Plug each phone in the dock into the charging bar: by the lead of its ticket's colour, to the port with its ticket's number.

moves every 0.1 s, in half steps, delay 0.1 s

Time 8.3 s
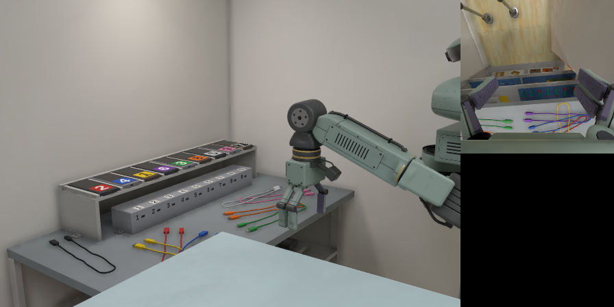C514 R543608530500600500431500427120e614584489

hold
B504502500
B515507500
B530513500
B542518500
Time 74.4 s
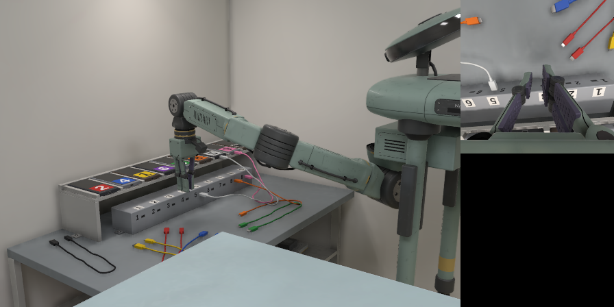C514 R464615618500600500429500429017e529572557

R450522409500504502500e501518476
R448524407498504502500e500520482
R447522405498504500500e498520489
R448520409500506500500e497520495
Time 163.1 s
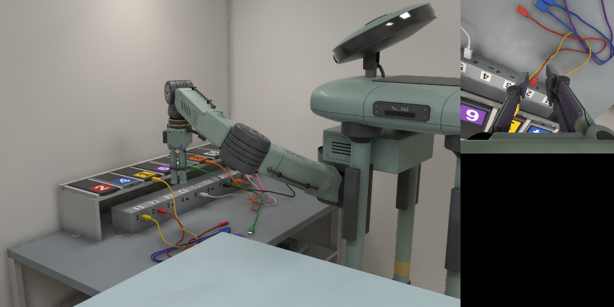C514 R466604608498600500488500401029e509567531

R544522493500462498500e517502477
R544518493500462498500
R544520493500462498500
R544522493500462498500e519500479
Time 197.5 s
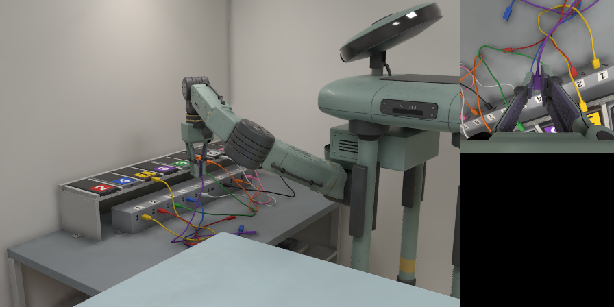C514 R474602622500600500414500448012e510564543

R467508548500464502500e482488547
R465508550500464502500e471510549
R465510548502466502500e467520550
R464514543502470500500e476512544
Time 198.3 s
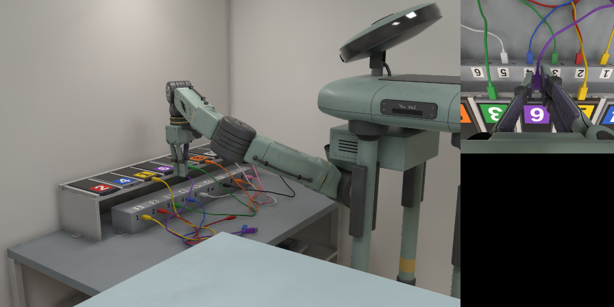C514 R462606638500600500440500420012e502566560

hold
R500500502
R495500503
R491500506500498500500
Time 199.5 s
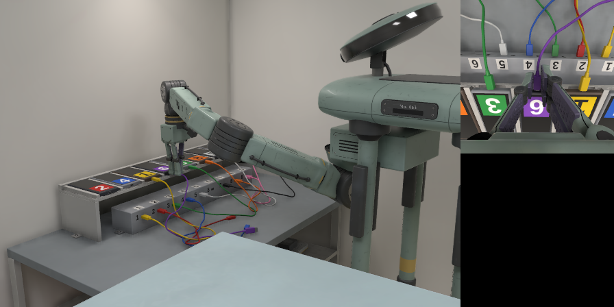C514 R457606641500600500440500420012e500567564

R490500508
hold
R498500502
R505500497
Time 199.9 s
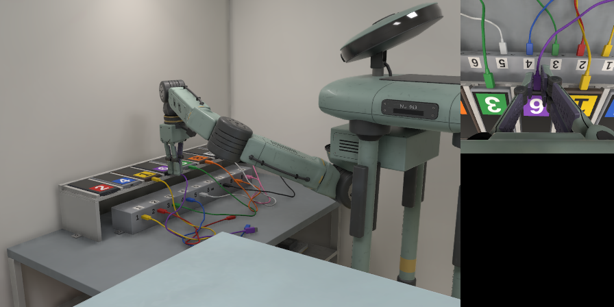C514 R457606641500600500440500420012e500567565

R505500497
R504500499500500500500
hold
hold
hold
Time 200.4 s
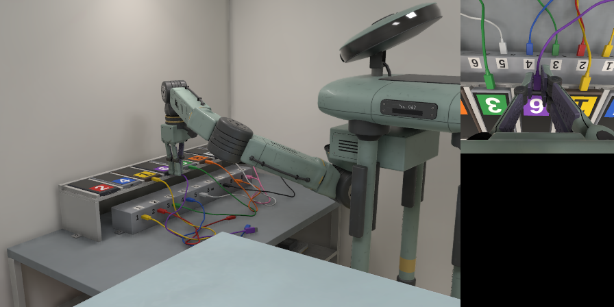C514 R458606641499600500440500420012e500567564

hold
R500500498500500500510
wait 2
R500500500
hold
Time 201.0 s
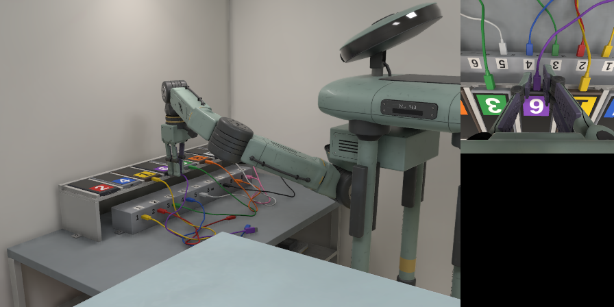C514 R458606641499600500440500420022e500567564

hold
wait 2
R510482492500508500503e508486493
R520464484500516500500e513480486
R527466477500526500500e513488478
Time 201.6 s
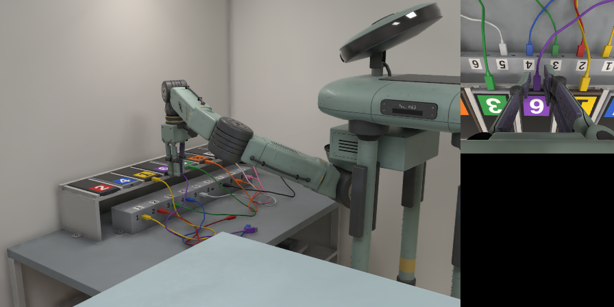C514 R459604640499600501437500422024e502565562

R532480474500536500500e511498470
R533492470500538498500e509504465
R533500468498538498500e508510463
R533508470498538500500e506514464
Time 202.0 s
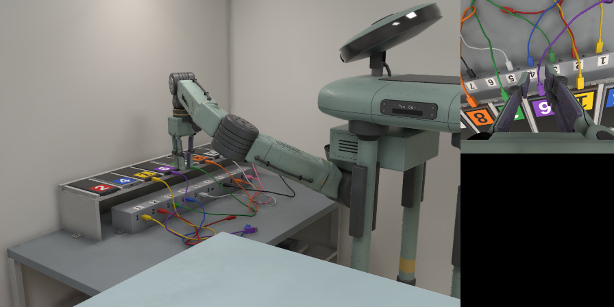C514 R465600635500600501421500438025e504565556

R533512472500540500500e506518464
R533516472500540498500e508520463
R531516472500538498500
R530518474500536500500
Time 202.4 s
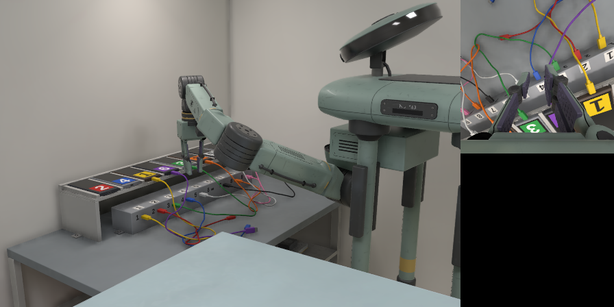C514 R473603627500600501405500467025e506570546

R533520472498538500500
R532520474498538500500
R530520474500538498500e517506467
R531520472500538498500e526492463
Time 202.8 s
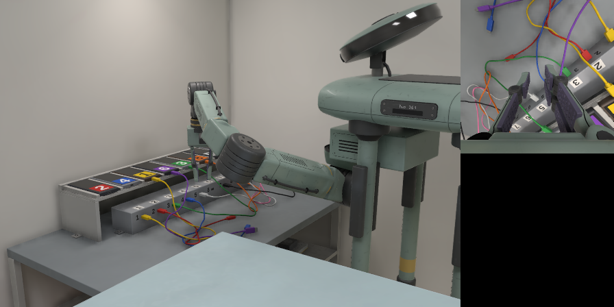C514 R480607622500600500400500496025e508574539

R531520472500538500500e521502468
R530520474500538500500e517512469
R530520474500538500500e525500469
R531520472498538500500e525500469
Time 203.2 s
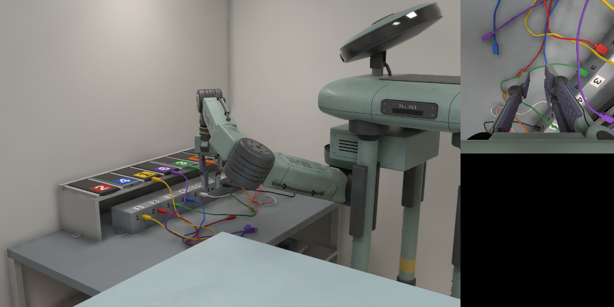C514 R487611616500600501403499525025e513574531

R531520472498538498500e516518471
R530520474500538498500e516520471
R532520474500540500500e529502467
R532518474500538500500e527504471
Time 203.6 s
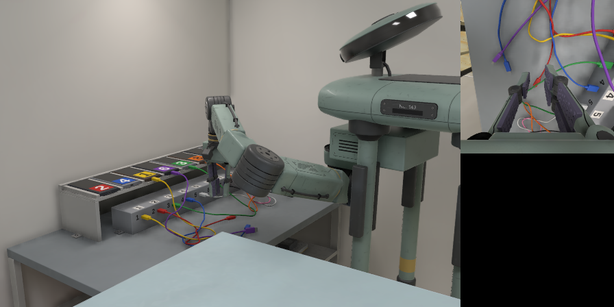C514 R494616610500600501415500553025e518577524

R528518475500536500500e518520475
R516512483500522498500
hold
R500500500498500500500
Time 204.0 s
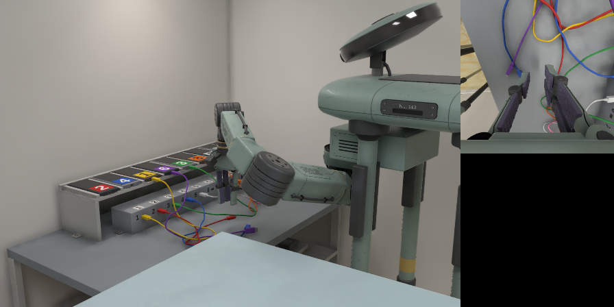C514 R499619605500600501428500569025e521580520

hold
R500500500500500500500
Re515476497
Re527450498
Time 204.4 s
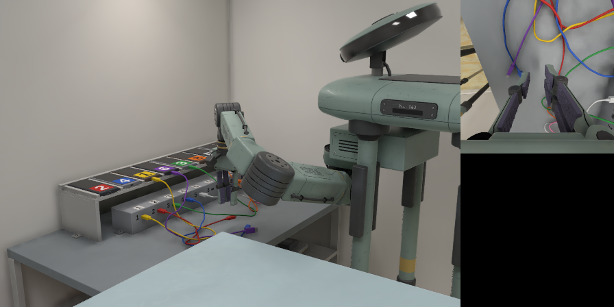C514 R499619605500600500428500569025e521580520

Re531444500
R500500500e533446501
Re522464503
hold
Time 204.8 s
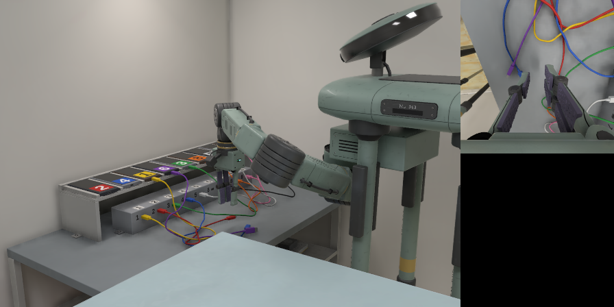C514 R499619605500600500428500569025e527568520

hold
R515510489500516500500
R527518477500532500500
R530520474500538500500e514534472
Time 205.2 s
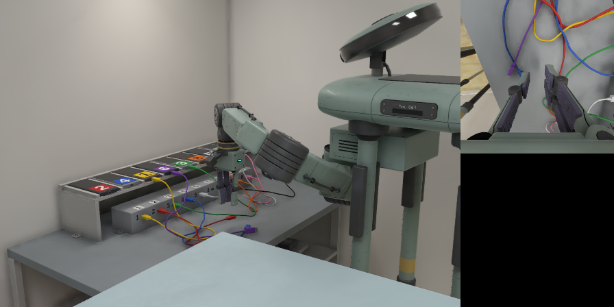C514 R500620604500600500431500573025e528568519

R530520474500540500500e518532471
R530522474500538500500e518536473
R530526474500538500500e518540471
R523530478500532500500
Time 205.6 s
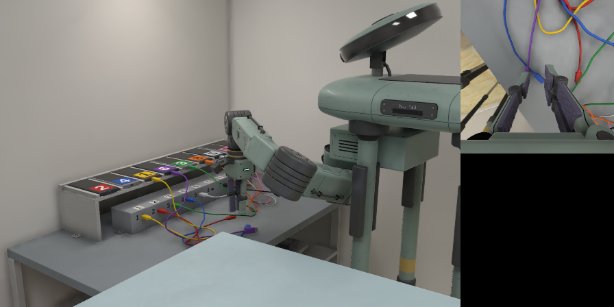C514 R507625599500600500455500589025e532576513

R517532485500524500500
R509520494498512500500
R505506497498504500500
R500500500
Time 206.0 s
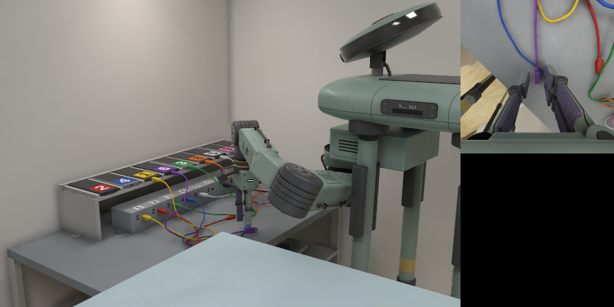C514 R511630595500600500473500596025e534583509

hold
R500502500500500500491
R504514501
R507526504
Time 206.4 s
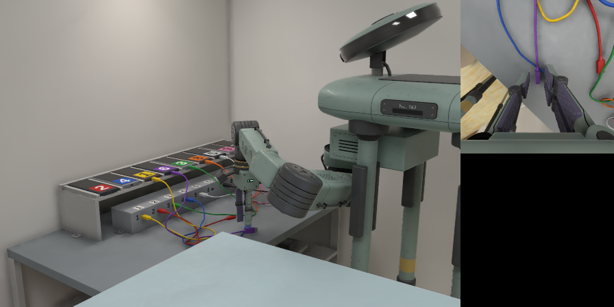C514 R511631595500600500473500596024e534584509

R505526503
R502520502
hold
R500502500
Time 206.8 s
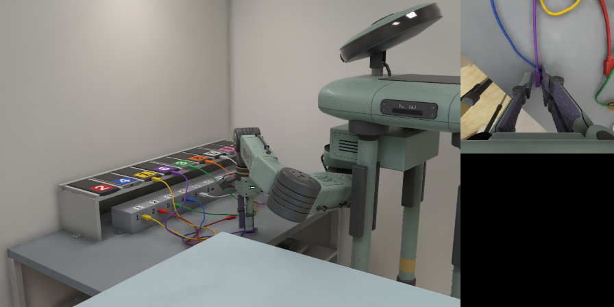C514 R512636596500600500473500596016e533586509

R500500500500498500492
Re502496498
hold
hold
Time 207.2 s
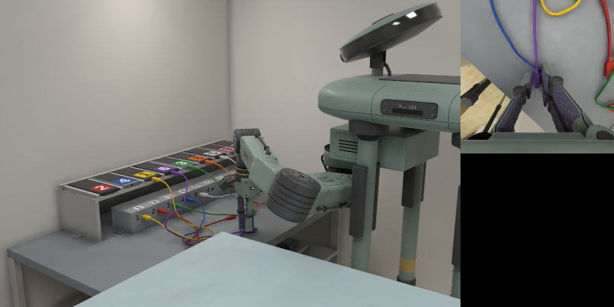C514 R512636596500600500472500596012e533586509

hold
hold
R496482507500492500497
R492466519500484498500
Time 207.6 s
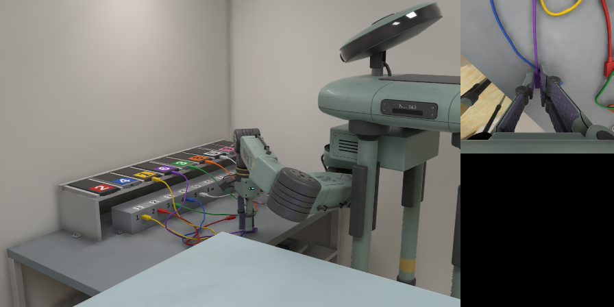C514 R512636596500600500471500596009e533584509

R482474535500474500500e473458531
R473492549500466500500e462454543
R471502557500462500500e457460550
R472506553500462500500e459470547
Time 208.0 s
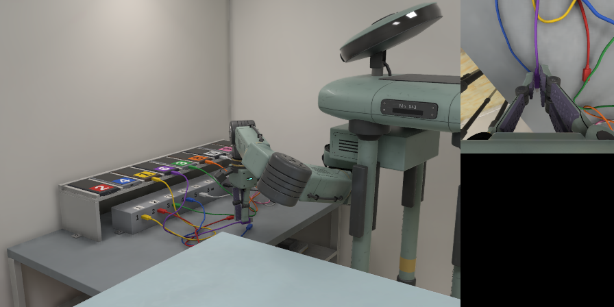C514 R508631603500600500454500589009e528577515

R480518537502470500500e472486533
R492530517502482500508e487500512
R499524506
hold
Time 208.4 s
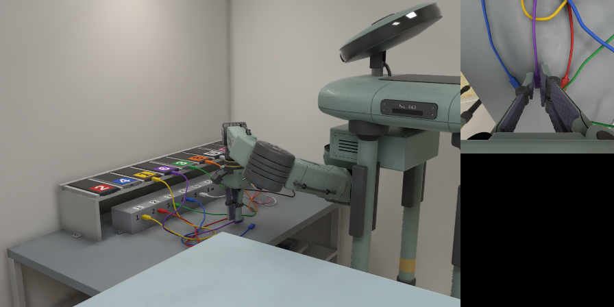C514 R504635611501600500436501577010e521573523

hold
R498496500
R498488500
R500480500
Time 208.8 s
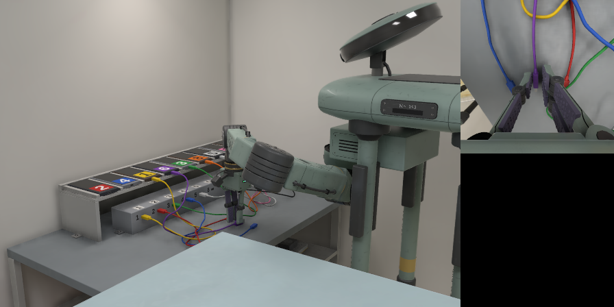C514 R504636611501600500436500576017e521574523

R502484498
hold
R500500500
hold
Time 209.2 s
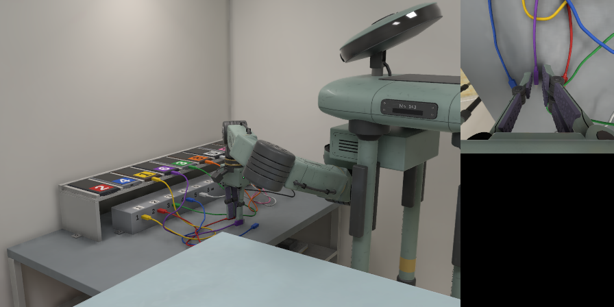C514 R504633611500600500436500576017e521573522

hold
hold
hold
R495502503488498491500
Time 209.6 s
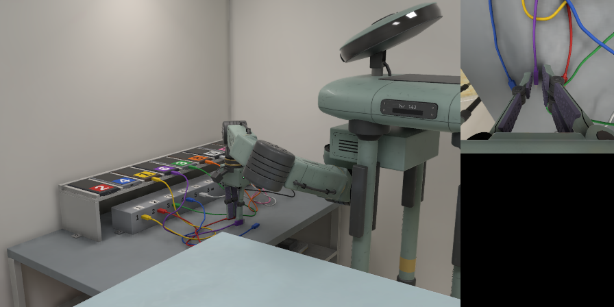C514 R504633611500600500436500576017e521573523

R491502506476498480500e451490559
R490502508471500475500e444494570
R492502507471498475500
R493504505471498475500
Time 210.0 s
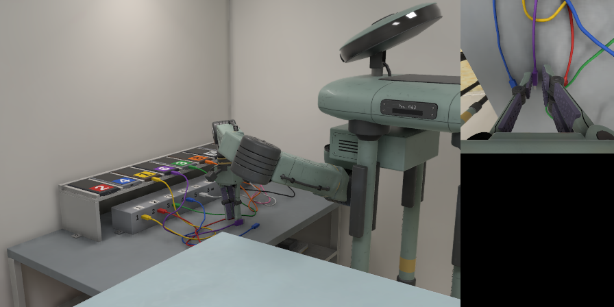C514 R502633613515597483437523574017e511571536

R493506505472500476500
R495514503479500483500
R498518502486500491500
R503512497495500495500e494502511
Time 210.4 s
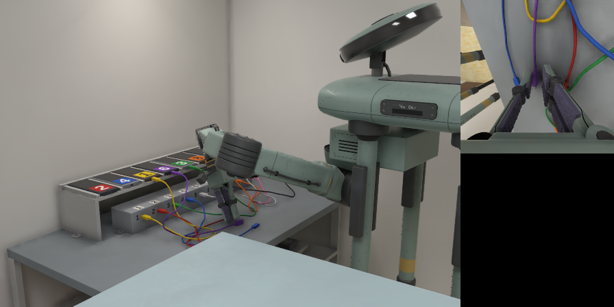C514 R501635613529590467441544568017e504572546

R506504493e505494495
R508502490e506498489
R508504490e506500489
R506506493
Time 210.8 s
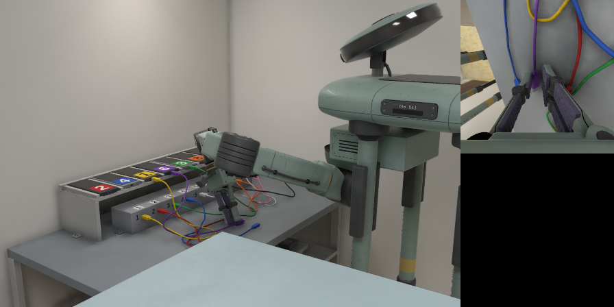C514 R502636612532588465442547566017e504572547

R505506495
hold
hold
R500504500500500502483
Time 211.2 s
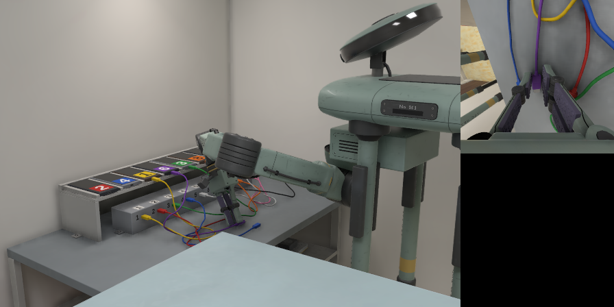C514 R503637611532588464442548566017e505572545

hold
R500502500
hold
hold
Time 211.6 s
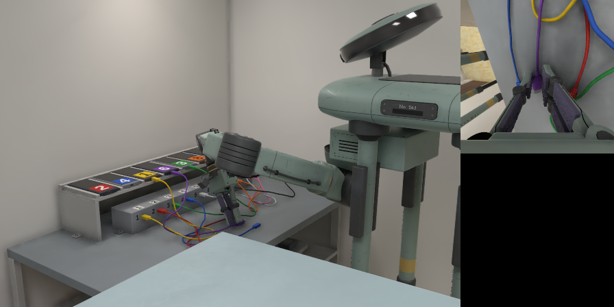C514 R503637611531588464442548566012e505572546

hold
hold
hold
hold
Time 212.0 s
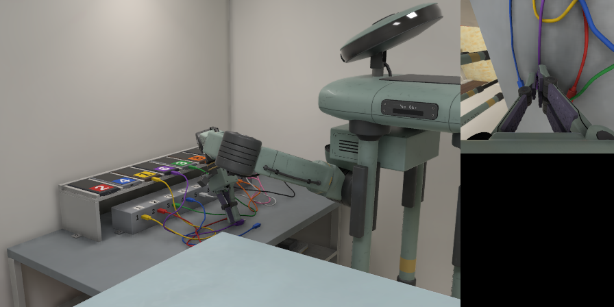C514 R503636611531588464442548566000e505571546

R503510497502500500521
R503506497
R502496498
R502478500502500502500
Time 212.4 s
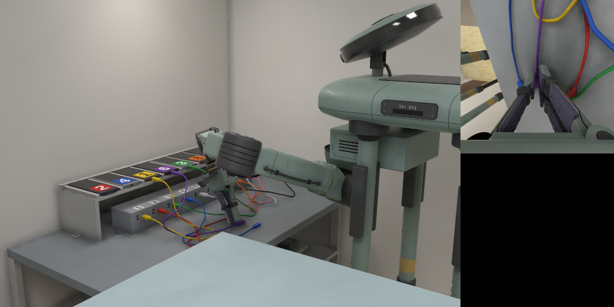C514 R503636611531588465442547566014e505572545

R500478500510500510500
R500488498519500516500
R500494498524500520500e536492446
R500494498524500522500
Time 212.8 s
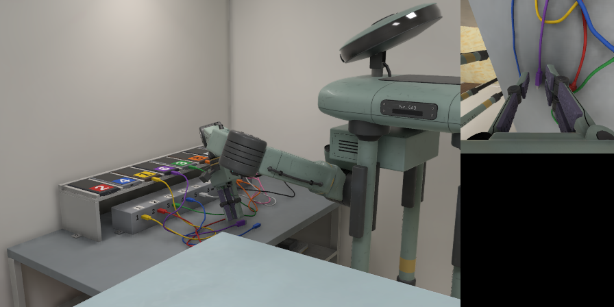C514 R503633611525592471439538569027e508570540

R502494498524500522500
R502494498524500522500
R500494498524500522500
R500494500522500519500
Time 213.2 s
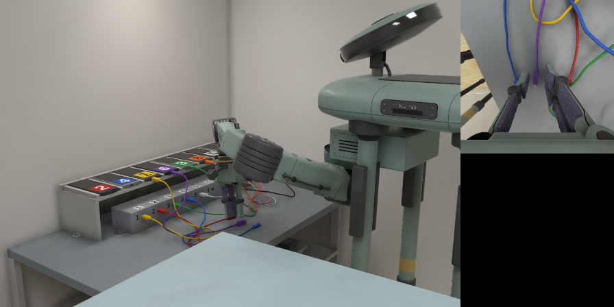C514 R503631610509599489435514574027e517571529

R500496500514500511500e525510469
R500500500505500503500
hold
hold
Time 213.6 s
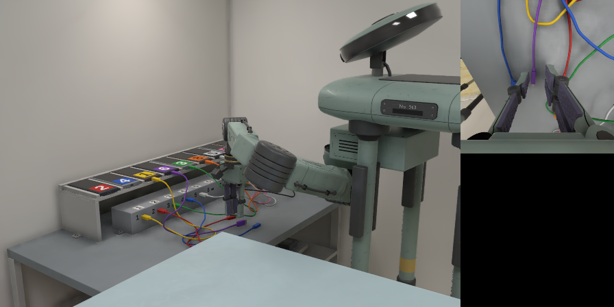C514 R503630610500600500434500575027e522573522

R500504502488502489490
R497510505476504478500
R494512509471504475500
R496510507471502475500e452482573
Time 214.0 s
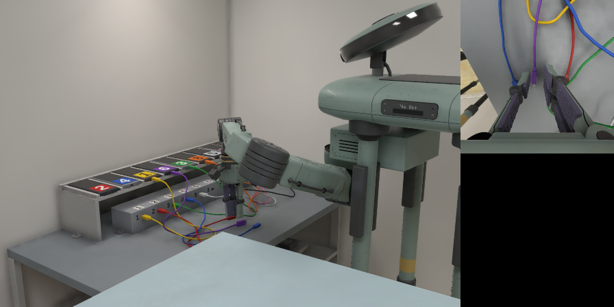C514 R503632611508599491436512576020e517572528

R497510505471504475500e456486572
R497512503472504478500
R498518502477504483500
R500520500486502489500
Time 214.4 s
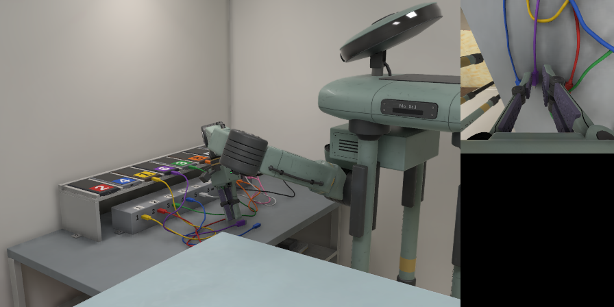C514 R502634612525592470442539572017e507570543

R503510497495500497500
R506502493498500500500
R508502490
R508504491
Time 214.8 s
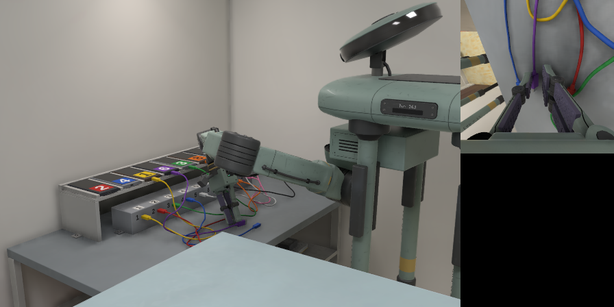C514 R503636611530588463445548569017e505571546

R506506493
R503506497
R502506498
R502504498502500500482
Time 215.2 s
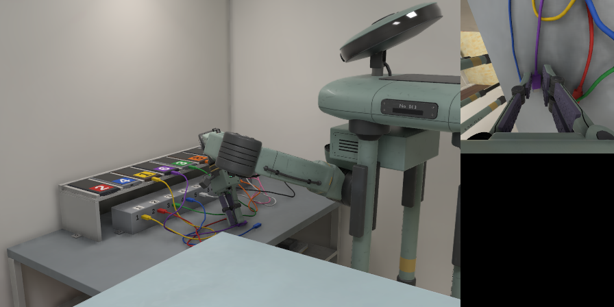C514 R504637610530588463445548569018e505572545

hold
hold
hold
hold
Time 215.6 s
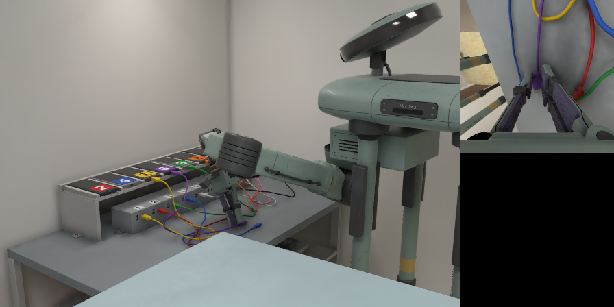C514 R504637610530588463445547569012e505572545

R500506498
hold
hold
hold
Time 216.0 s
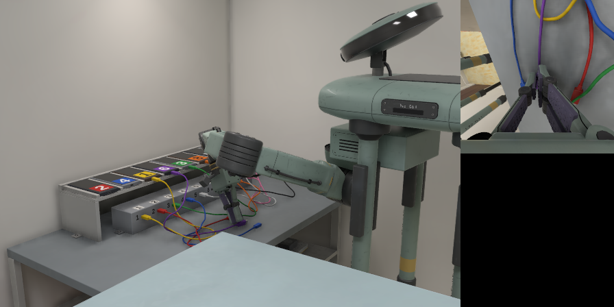C514 R504635610530588463445547569000e505571545

R501512496500500502521
R501506496
R500496498e506490499
R500482500502500502500e509484496
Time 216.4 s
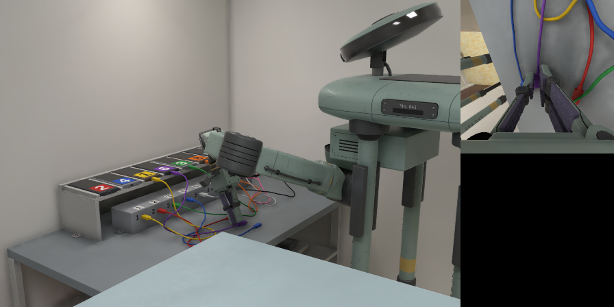C514 R504636610529588463445547569017e506571545

R502478500510500508500e519486478
R502488498521500517500e530492455
R500494498524500520500e534500444
R500494498526500520500
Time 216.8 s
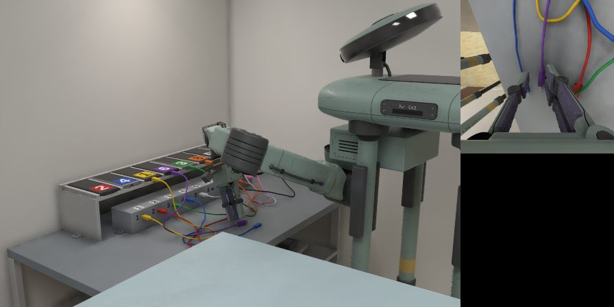C514 R504633610524592470442538572027e509569540

R500494498526500520500
R500494498524500520500
R502494498524500520500e539516451
R502494500525500518500
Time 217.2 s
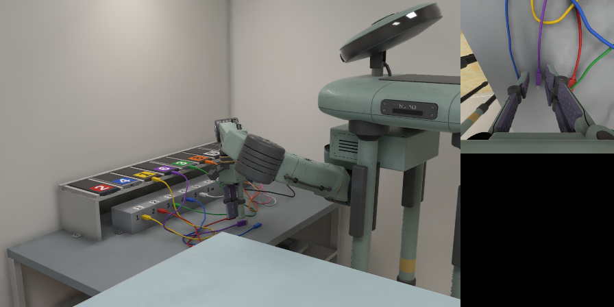C514 R505631609507599491438511578027e520572524

R500496500514500509500
hold
R500502500500500500500
hold
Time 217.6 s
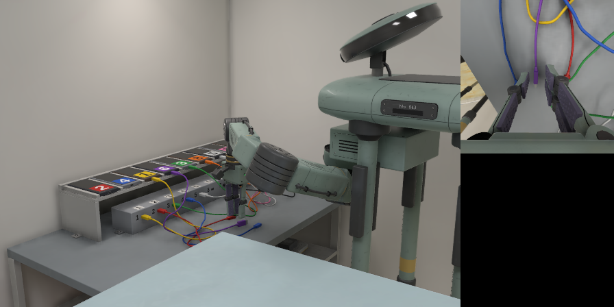C514 R505630609500600500438500578027e523574521

R500500500498500498490
R497506503488500489500e479480530
R494510507476502480500
R494510511470502477500
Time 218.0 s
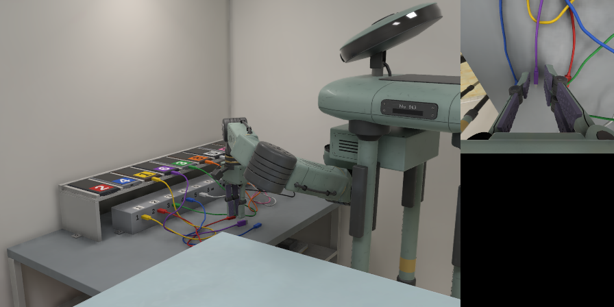C514 R504631609505600494438508578017e518571527

R494510511468502477500
R494510509470502477500
R496512507472502480500e458496571
R497518503477502485500e470500553
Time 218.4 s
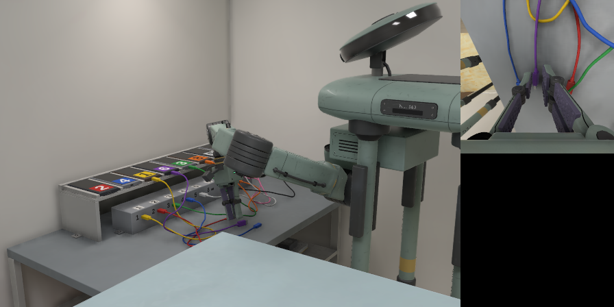C514 R503634612523593471444537574017e507569543

R500520502486502491500e480504535
R503512497495500495500
R506502493
R508502490500500500500
